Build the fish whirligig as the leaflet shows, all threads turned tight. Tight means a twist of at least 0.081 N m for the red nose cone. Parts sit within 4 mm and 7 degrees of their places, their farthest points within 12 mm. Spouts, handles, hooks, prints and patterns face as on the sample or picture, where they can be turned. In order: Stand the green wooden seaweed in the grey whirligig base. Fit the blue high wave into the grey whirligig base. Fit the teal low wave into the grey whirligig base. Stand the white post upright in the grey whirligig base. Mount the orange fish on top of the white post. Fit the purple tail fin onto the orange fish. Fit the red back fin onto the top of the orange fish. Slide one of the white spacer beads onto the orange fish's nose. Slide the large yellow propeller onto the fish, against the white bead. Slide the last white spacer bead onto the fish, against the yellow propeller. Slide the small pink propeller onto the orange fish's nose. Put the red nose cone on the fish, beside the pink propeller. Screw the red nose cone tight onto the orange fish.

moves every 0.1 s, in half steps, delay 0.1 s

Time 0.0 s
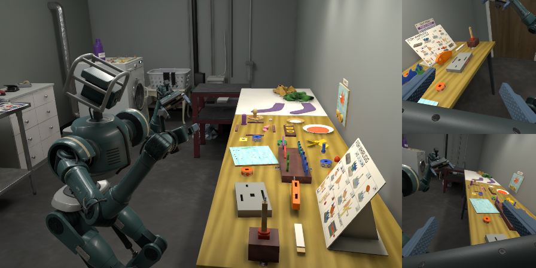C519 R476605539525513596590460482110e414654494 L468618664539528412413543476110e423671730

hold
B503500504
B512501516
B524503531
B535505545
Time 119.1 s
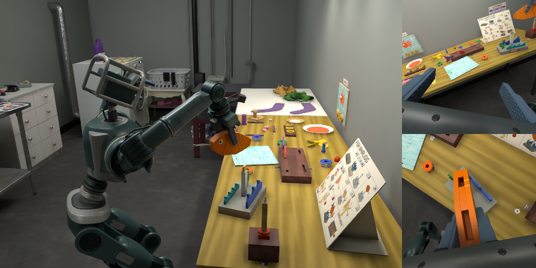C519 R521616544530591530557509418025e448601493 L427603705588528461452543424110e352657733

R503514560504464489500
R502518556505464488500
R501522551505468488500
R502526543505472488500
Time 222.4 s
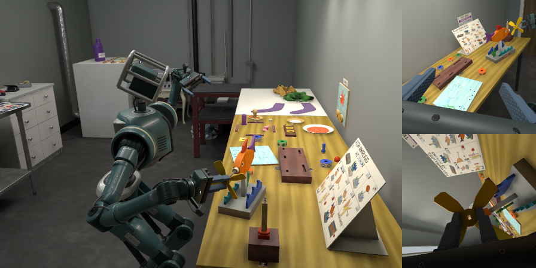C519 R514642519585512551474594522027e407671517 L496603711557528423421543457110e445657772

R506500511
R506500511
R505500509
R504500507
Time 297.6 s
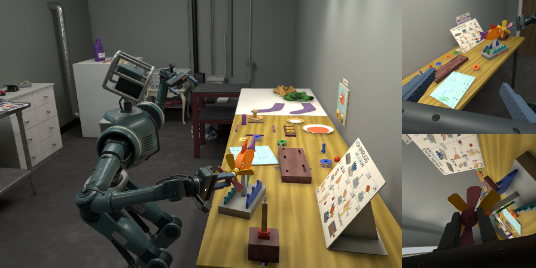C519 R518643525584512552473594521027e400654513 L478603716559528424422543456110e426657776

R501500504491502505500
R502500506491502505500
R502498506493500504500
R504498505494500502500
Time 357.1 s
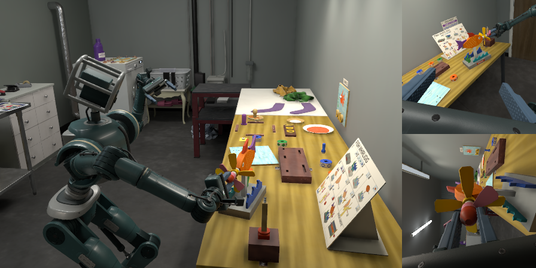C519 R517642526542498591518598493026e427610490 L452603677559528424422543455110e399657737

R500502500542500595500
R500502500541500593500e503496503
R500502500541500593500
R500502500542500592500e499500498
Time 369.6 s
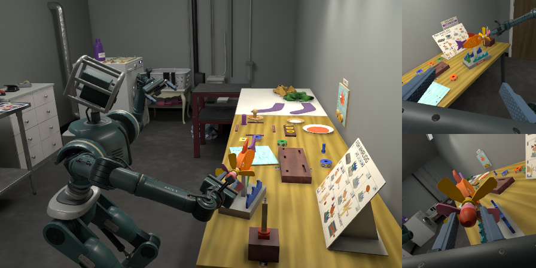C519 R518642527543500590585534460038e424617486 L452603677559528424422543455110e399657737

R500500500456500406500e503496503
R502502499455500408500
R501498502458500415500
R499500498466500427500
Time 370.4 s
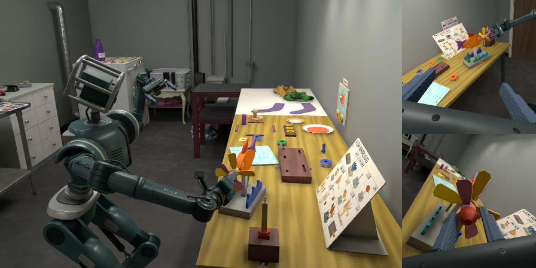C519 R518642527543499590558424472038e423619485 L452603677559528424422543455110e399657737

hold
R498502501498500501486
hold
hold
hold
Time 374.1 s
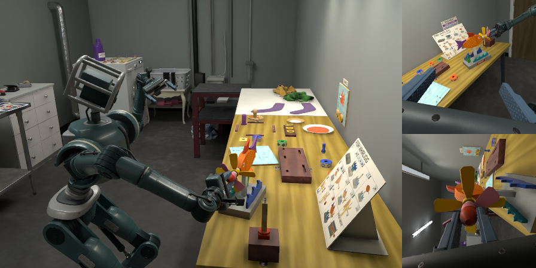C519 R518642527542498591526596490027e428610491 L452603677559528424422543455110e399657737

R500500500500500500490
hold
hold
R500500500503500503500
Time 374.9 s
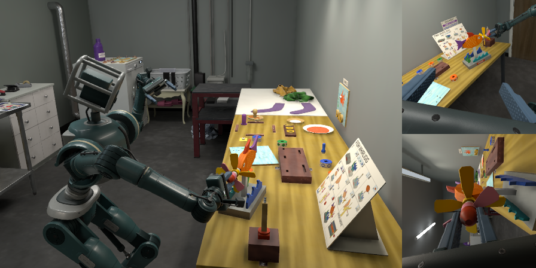C519 R518642527543498590521597492026e428610491 L452603677559528424422543455110e399657737

hold
hold
hold
R497498500
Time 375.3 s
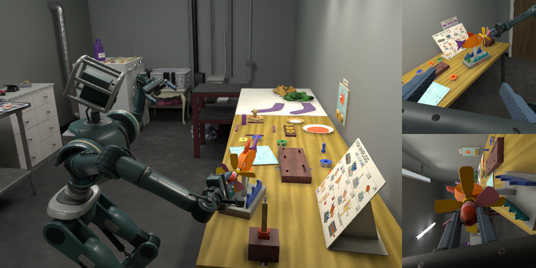C519 R518642527543498590521597492026e428610491 L452603677559528424422543455110e399657737

hold
hold
R498498501501500502500
R496498501500500500500
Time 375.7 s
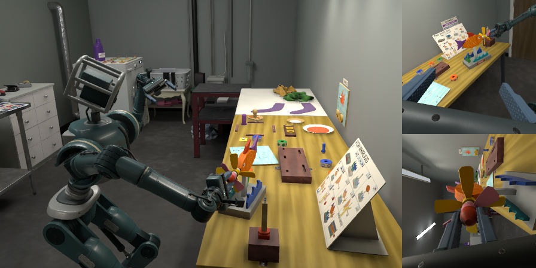C519 R518642527543498590521597492026e428610491 L452603677559528424422543455110e399657737

R493498504497500497500
R493498504496498495500
R493498504496498495500
R493500504499498496500
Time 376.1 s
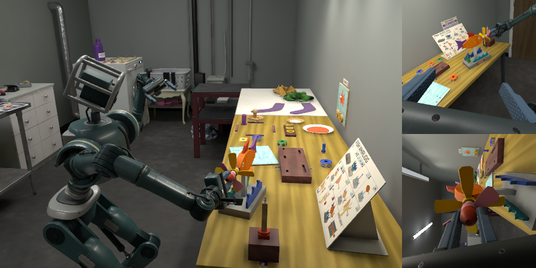C519 R517642527543499590524597489026e427609491 L452603677559528424422543455110e399657737

hold
R500500500500498500500
R503500500
R504500499500496500500
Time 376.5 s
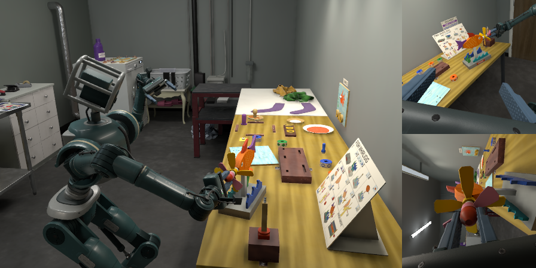C519 R516642528543499590525596489026e426608490 L452603677559528424422543455110e399657737

R504500499
R503500497
R502500499500498500500
hold
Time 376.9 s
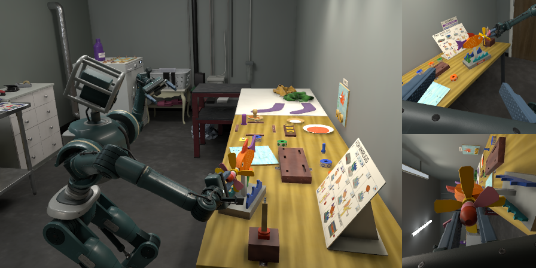C519 R517642527541499591525596489026e427609491 L452603677559528424422543455110e399657737

hold
R498498501500500500519
hold
R500500500
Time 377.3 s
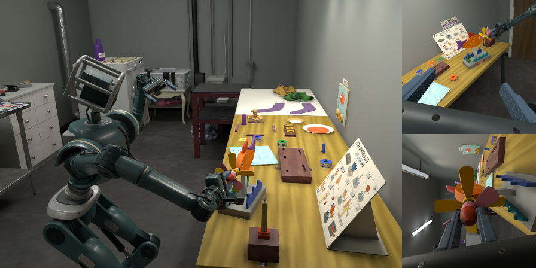C519 R517642527541499591525596489031e428610491 L452603677559528424422543455110e399657737

hold
hold
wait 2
R497500497
R495500491
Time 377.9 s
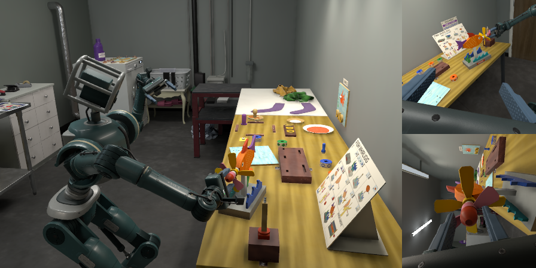C519 R517642527541499591525596489045e428610491 L452603677559528424422543455110e399657737

R492500481
R487500469
R481500458
R478500451
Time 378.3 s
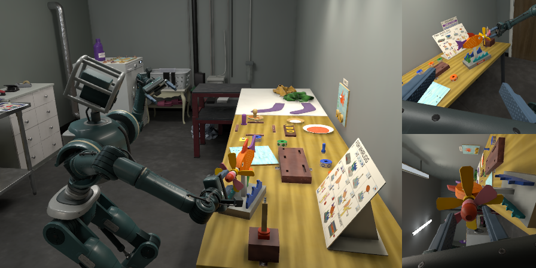C519 R515642523541499591525596489045e426610490 L452603677559528424422543455110e399657737

R478500451
R480500457
R486500470
R491500479
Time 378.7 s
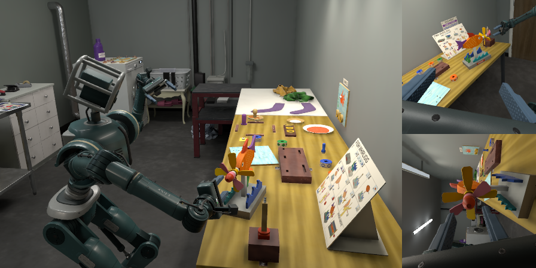C519 R510642513541499591525596489045e423612487 L452603677559528424422543455110e399657737

hold
hold
R500500500
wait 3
R502500499
hold
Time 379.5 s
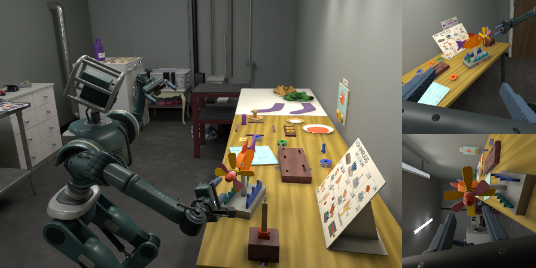C519 R509642510541499591525596489045e422613486 L452603677559528424422543455110e399657737

hold
hold
hold
hold
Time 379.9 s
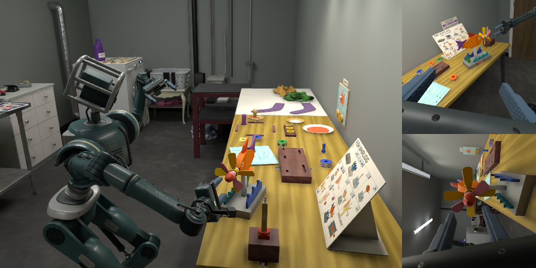C519 R509642510541499591525596489045e422613486 L452603677559528424422543455110e399657737

hold
hold
hold
hold
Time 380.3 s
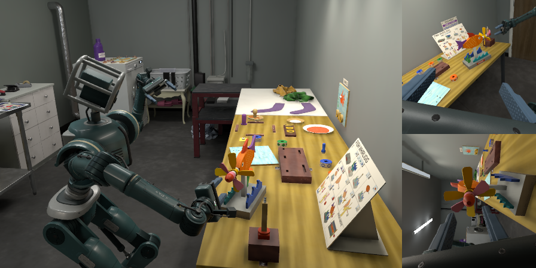C519 R509642510541499591525596489045e422613486 L452603677559528424422543455110e399657737

done
